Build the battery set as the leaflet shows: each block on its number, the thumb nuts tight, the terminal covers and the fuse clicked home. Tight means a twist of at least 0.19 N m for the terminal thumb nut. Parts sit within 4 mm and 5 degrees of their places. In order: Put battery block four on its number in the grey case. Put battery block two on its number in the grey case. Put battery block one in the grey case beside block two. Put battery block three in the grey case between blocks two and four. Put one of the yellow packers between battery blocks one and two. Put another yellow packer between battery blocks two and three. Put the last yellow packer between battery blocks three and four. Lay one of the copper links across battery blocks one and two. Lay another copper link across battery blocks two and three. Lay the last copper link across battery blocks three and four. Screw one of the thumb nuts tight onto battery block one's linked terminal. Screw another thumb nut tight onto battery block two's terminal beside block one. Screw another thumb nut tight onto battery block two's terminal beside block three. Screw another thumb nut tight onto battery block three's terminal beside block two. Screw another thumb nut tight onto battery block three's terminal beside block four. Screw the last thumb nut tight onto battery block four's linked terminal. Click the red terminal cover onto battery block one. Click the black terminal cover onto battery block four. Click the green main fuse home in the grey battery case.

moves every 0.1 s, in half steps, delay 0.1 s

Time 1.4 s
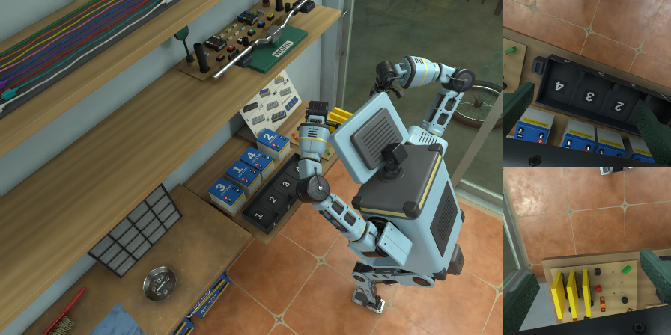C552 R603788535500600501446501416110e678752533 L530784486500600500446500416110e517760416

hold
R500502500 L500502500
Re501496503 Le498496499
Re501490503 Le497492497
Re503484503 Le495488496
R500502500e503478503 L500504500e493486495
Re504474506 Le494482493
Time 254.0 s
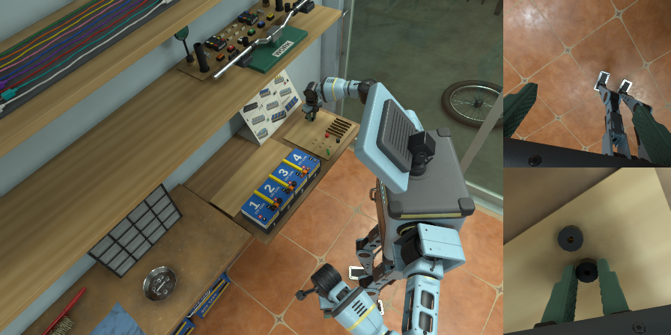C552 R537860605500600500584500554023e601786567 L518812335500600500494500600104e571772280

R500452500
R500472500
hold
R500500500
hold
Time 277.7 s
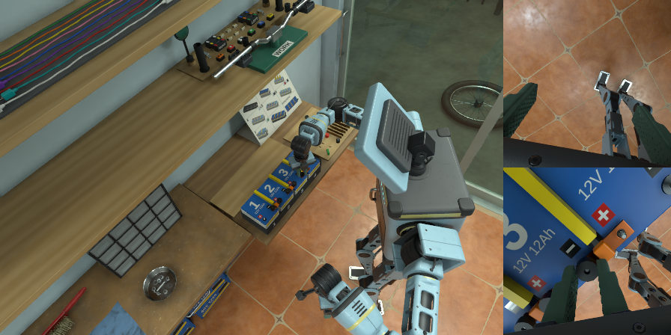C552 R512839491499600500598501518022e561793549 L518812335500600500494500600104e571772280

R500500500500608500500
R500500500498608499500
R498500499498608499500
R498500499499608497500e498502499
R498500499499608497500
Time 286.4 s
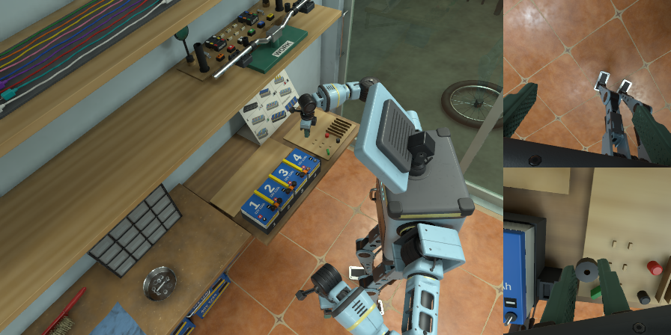C552 R524834548500600500527500596024e599783567 L518812335499600500494500600104e572772280

R491500395498438499500
R492500397500438500500
R492500397500438500500
R492500397500440500500e434516476
R491500399500440500500
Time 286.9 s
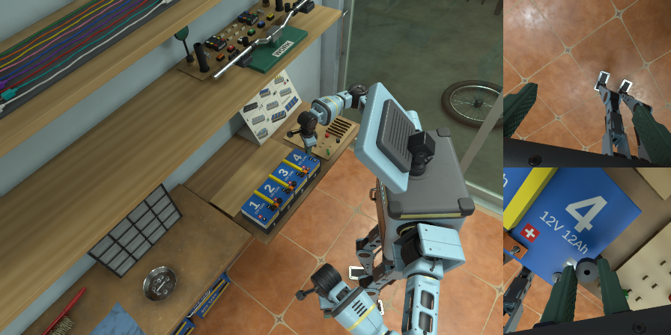C552 R522834520500600500468500595024e585788563 L518812335500600500494500600104e571772280

R494500420500452500500
R495500444497466501500
R497500471497482501500
hold
hold
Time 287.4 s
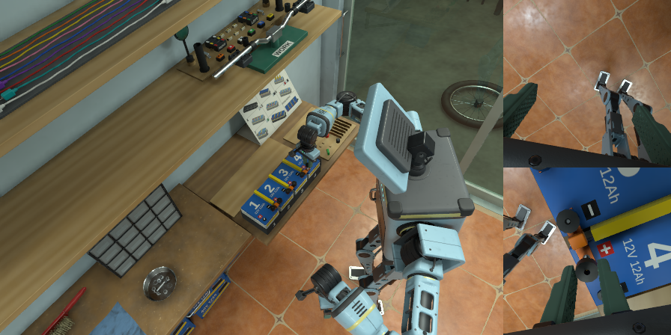C552 R520834501500600500434500575024e572792557 L518812335500600500494500600104e571772280

hold
R500510500
R500520500
R500522500
R500518500
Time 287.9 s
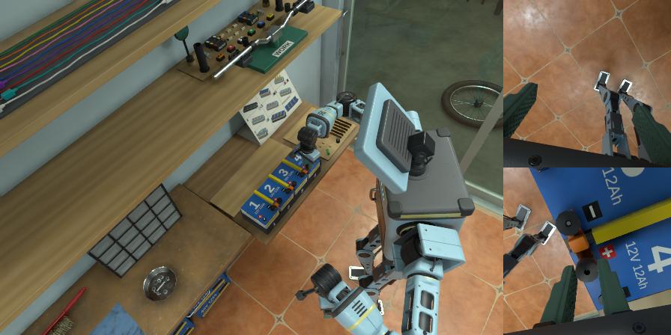C552 R520837501500600499434500575024e572792557 L518812335500600500494500600104e571772280

R500512500
hold
hold
hold
R500504500500546500500
R500504500500592500500
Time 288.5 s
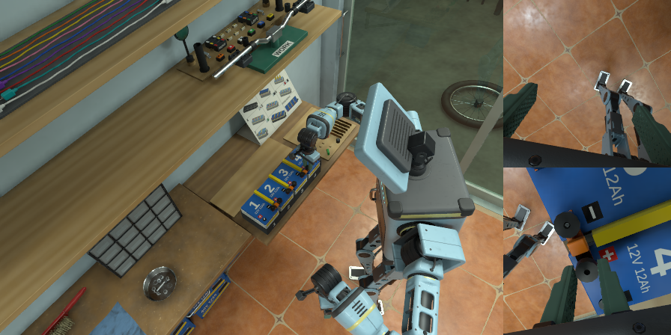C552 R520838501500600500434500576024e572793557 L518812335500600500494500600104e571772280

R500504500501610498500
R500504500501610498500
R500504500498612499500e500500500
R500504500498614499500
R500504500501614498500
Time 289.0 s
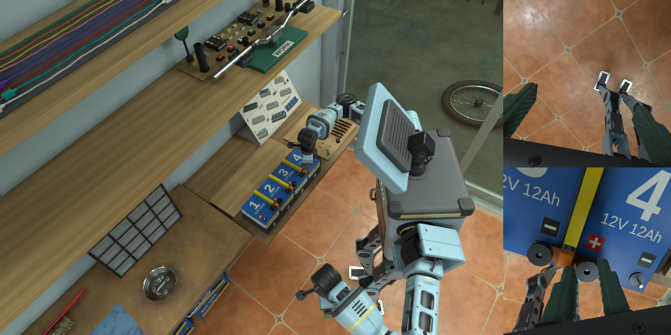C552 R520839501499600500524500597024e572794557 L518812335500600500494500600104e571772280

R500504500498612499500
R500504500498612499500
R500504500499612497500
R500504500498612499500
R500502500500612500500
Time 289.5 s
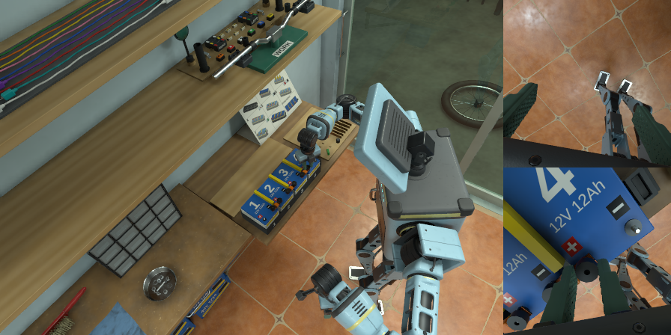C552 R520839501499600500596501528024e572796556 L518812335500600500494500600104e571772280

R500502500499612497500
R500502500499612497500e501502498
R500502500499612497500
R500502500499612497500
R500502500499610497500
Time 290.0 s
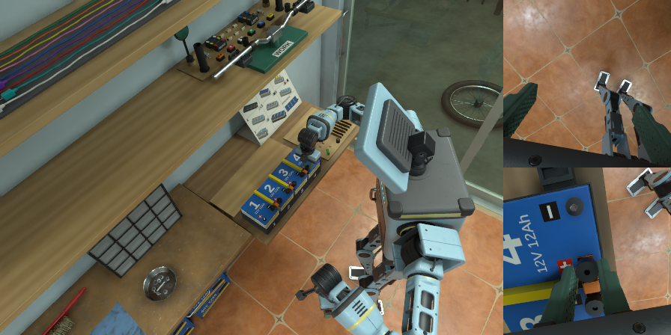C552 R520839501499600500571501430024e572797556 L518812335499600500494500600104e572772280

R500502500498610499500
R500502500498610499500
R500502500496610498500
R500502500496610498500e502502501
R500502500498610499500
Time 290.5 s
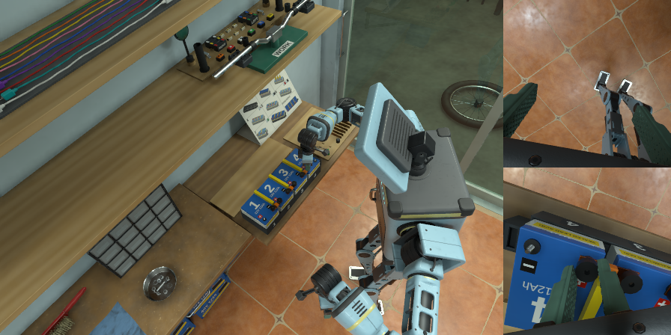C552 R520839501499600500475500403024e572800555 L518812335500600500494500600104e571772280

R500502500498610499500
R500502500498612499500
R500502500498610499500
R498502499498612499500
R498502499500612500500
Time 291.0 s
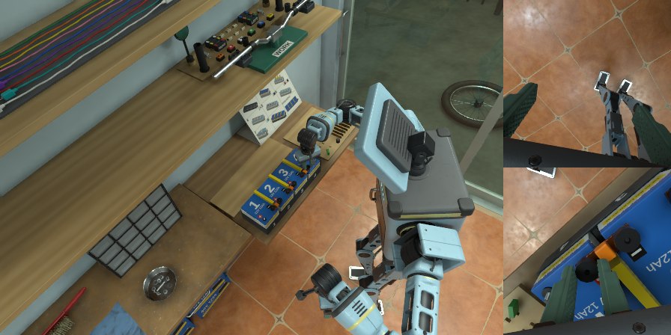C552 R520839501500600500404500472024e572802554 L518812335500600500494500600104e571772280

R498502499500602500500
R500502500500564500500
hold
hold
R498502499500500500500
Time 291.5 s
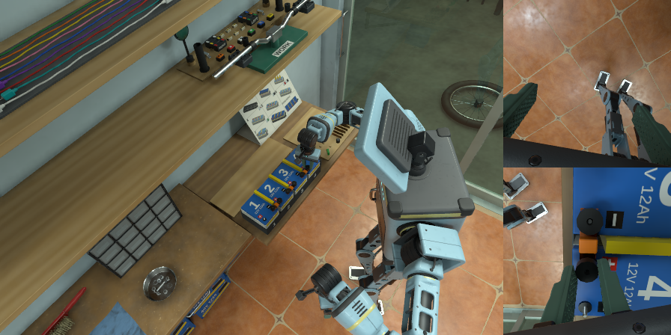C552 R520839501500600500409500542024e572804554 L518812335500600500494500600104e571772280

hold
R498502499500500500510
R498502499500498500506
hold
hold
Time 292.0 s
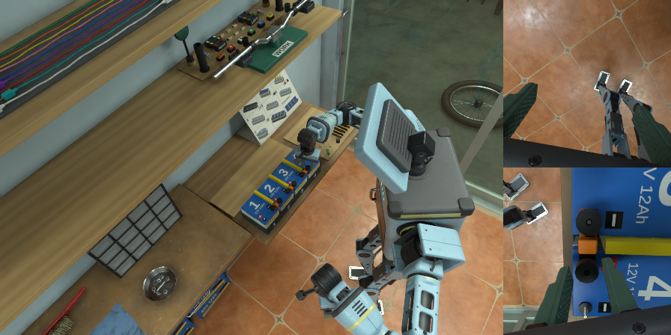C552 R520839501500600500409500542034e572804553 L518812335500600500494500600104e571772280

R502498501500492500500
R502498501500452500500e502488505
R500500500500410500500
R500500500499390502500
R500500500500388500500
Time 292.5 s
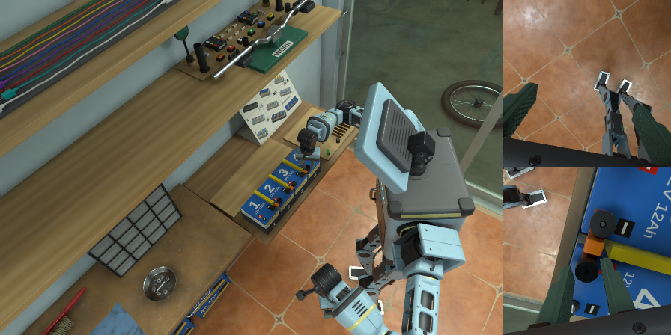C552 R520839501500600500400500508030e572802554 L518812335499600500494500600104e572772280

R500498500500388500500
R500500500500386500500
R500500500499386502500
R500500500499386502500e500486504
R500500500502388501500
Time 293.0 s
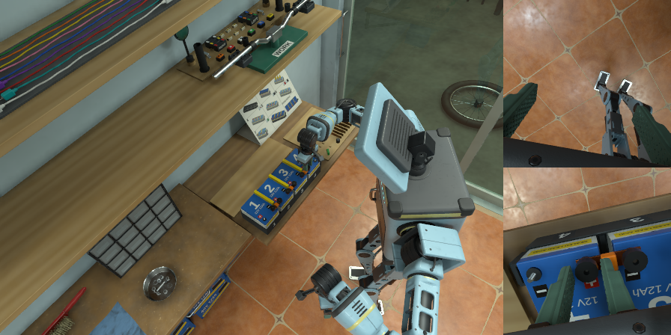C552 R520839501500600499445499416030e572801555 L518812335500600500494500600104e571772280

R500500500502388501500
R500500500500386500500
R499500502500388500500
R500500500499388502500
R500500500499388502500
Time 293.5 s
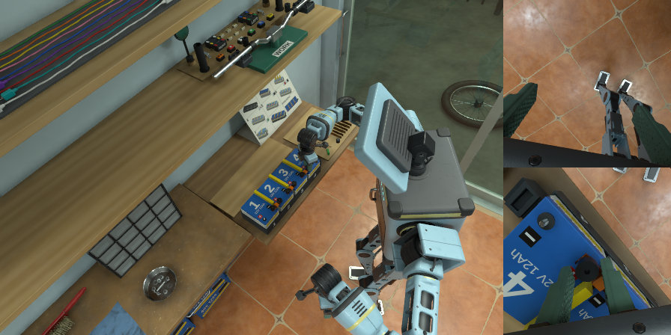C552 R520839501500600500537500407030e572798555 L518812335500600500494500600104e571772280

R500500500502386501500
R500500500502386501500e499488502
R500500500500388500500
R500500500499388502500
R500502500500388500500
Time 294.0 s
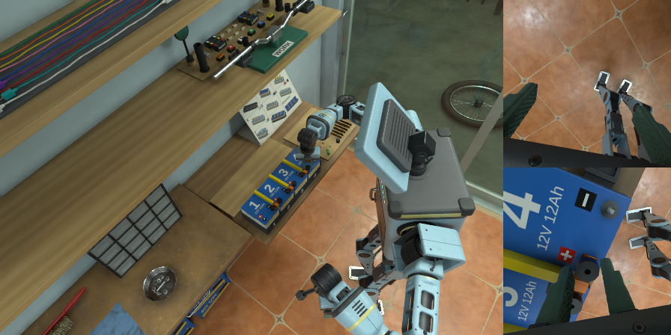C552 R520838501500600500600500499030e572796556 L518812335499600500494500600104e572771280

R500500500500386500500
R500500500499386502500
R500500500499394502500
R500500500502434501500
R500500500500476500470
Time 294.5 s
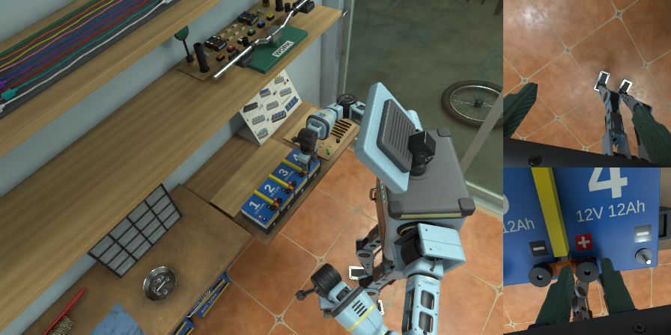C552 R520839501500600499551501586030e572795556 L518812335500600500494500600104e572772280

hold
hold
hold
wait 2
R500500500500546500500e499496502
R500500500500592500500
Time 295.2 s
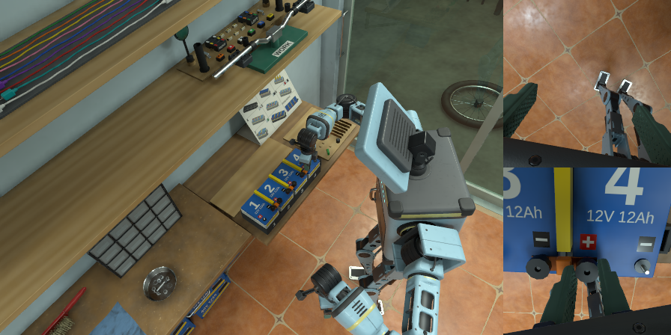C552 R520839501500600500542500591024e572795556 L518812335500600500494500600104e572772280

R500500500500606500500
R500500500500608500500
R500500500500606500500
R500500500500608500500
R500500500498608499500
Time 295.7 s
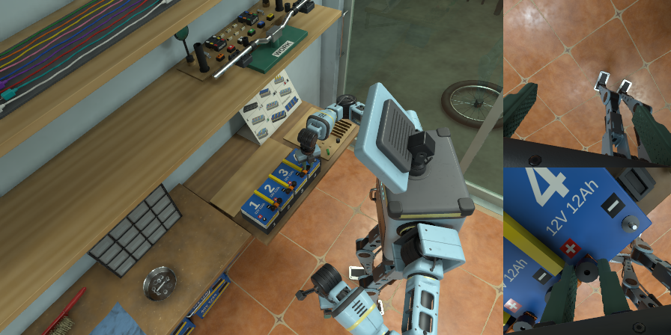C552 R520839501499600500598501520024e572796556 L518812335500600500494500600104e571772280

R500500500498606499500e500500500
R500498500499608497500
R500498500499610497500
R500498500499608497500
R500498500498608499500
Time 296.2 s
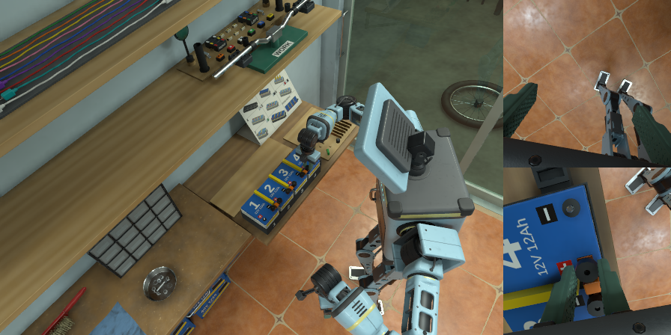C552 R520839501499600500568501427024e572798556 L518812335500600500494500600104e571772280

R500498500498608499500
R498498499498608499500
R498498499498606499500
R498498499498608499500
R500498500498608499500e502500501
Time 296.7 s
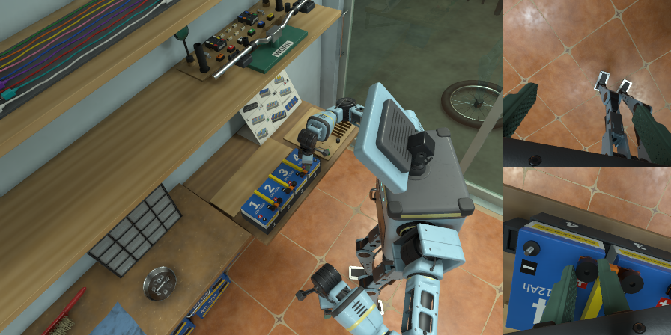C552 R520839501499600501473500404024e572800555 L518812335500600500494500600104e571772280

R500498500498608499500
R500498500498608499500
R498498499497608501500
R498498499500608500500
R498498499500600500500
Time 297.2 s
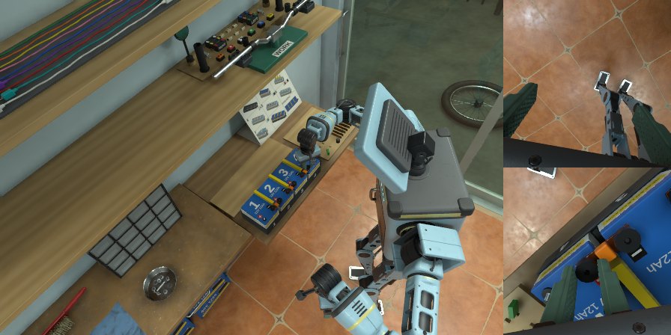C552 R520839501500600500404500473024e572802554 L518812335500600500494500600104e571772280

R500498500499562502500
R500498500500522500500
hold
hold
R500498500500500500510
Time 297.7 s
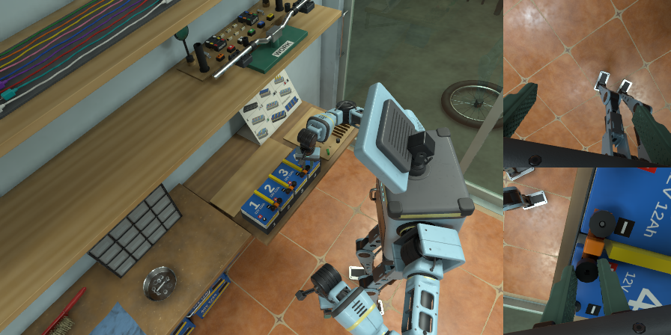C552 R520839501500600500402500520024e572803554 L518812335500600500494500600104e571772280

R500498500500500500506
hold
hold
R500500500500492500500
R500500500500452500500
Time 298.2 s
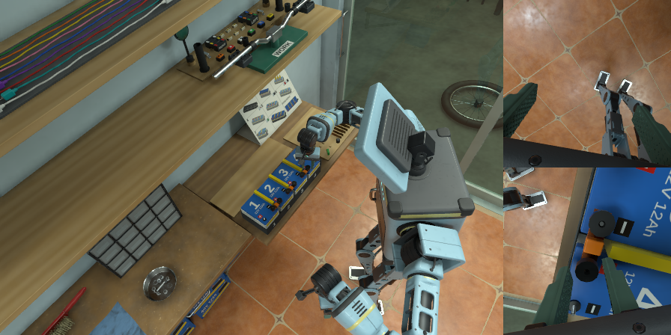C552 R520839501500600500402500520034e572803554 L518812335500600500494500600104e571772280

R500500500499410502500
R500500500499392502500e502486505
R500500500502386501500
R500500500502386501500
R500502500500388500500
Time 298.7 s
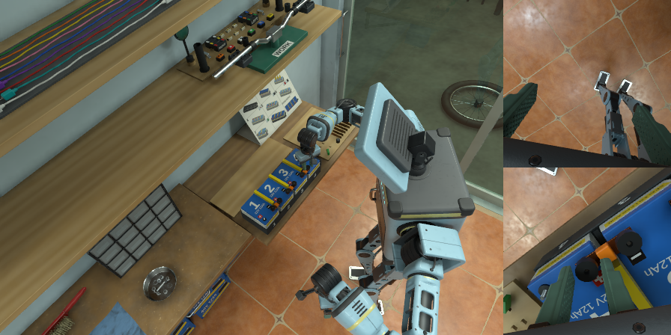C552 R520839501499600500416499445030e572801555 L518812335500600500494500600104e572772280

R500500500500386500500
R500498500499386502500
R500498500499386502500
R500500500500388500500e500488504
R500502500502388501500
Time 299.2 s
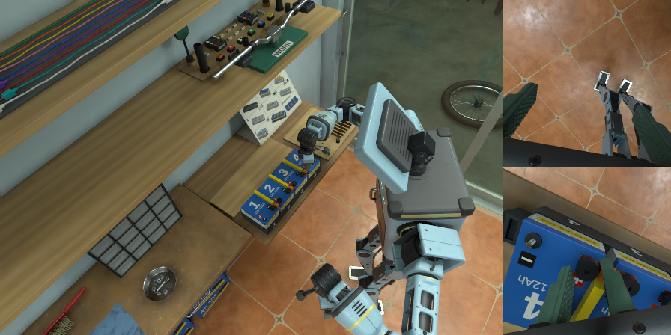C552 R520839501499600499508499400030e572799555 L518812335500600500494500600104e571772280

R499500502501386503500
R500500500500386500500
R500500500500386500500
R500500500499386502500
R500500500499386502500
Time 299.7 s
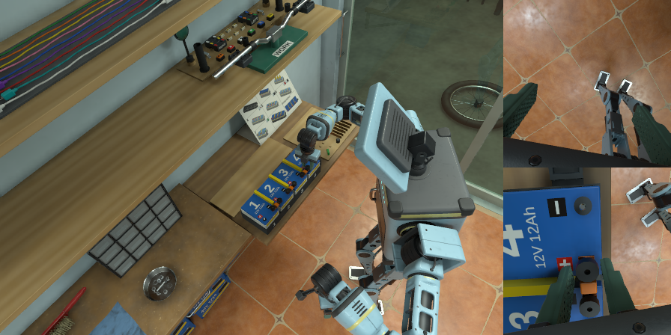C552 R520839501500600500591500458030e572797556 L518812335500600500494500600104e571772280

R500500500502386501500e497488503
R500500500502388501500
R500498500499386502500
R500498500499386502500
R500500500500388500500
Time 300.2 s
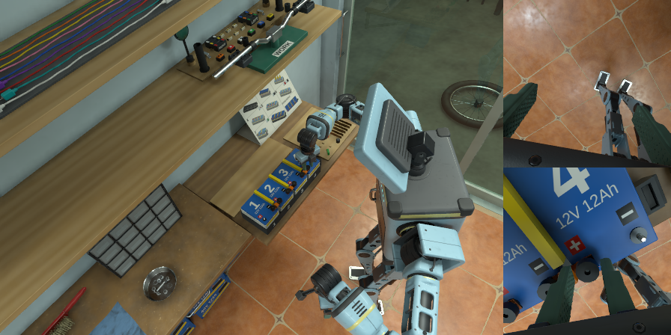C552 R520839501500600499580501561030e572795556 L518812335500600500494500600104e571772280

R500500500500396500500
R500500500499434502500
R500500500499476502470
hold
hold
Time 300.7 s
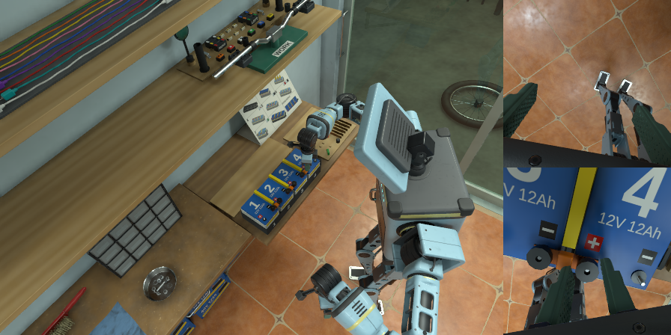C552 R520839501500600499520501598026e572795557 L518812335500600500494500600104e571772280

hold
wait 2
R500500500501546498500
R500500500501590498500
R500500500500606500500e500500500
R500500500501608498500
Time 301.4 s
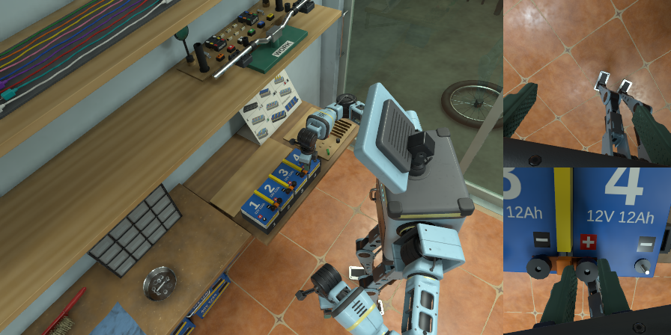C552 R520839501500600499551501586024e572795556 L518812335500600500494500600104e571772280

R500500500501608498500
R500500500501608498500
R500500500501608498500
R500500500501606498500
R500500500499608497500
